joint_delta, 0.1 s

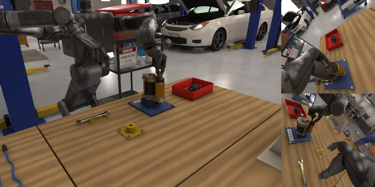R joints 127 73 -115 126 -91 58 -155, 403 -246 1082, 0 0 -100, 87 50 0, 92, tips 15 -7 124, 24 100 125, 6 100 125, -10 40 66, -22 39 59. L joints 97 -7 -104 49 86 -116 151, 532 39 1002, 1 1 -100, 16 -99 -1, 4, tips 15 -33 124, 15 -61 126, 6 -43 74, -10 -40 66, -21 -39 59. Torso joints 323. Base. Camera 1147 -740 1312, -64 66 -39, 72 69 -2

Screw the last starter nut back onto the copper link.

R500500500501500500501500t500500500i500500500m500500500r500500500l500500500 L498501502501502498510497t500496500i500500500m500500499r500500500l500500500 B500500500
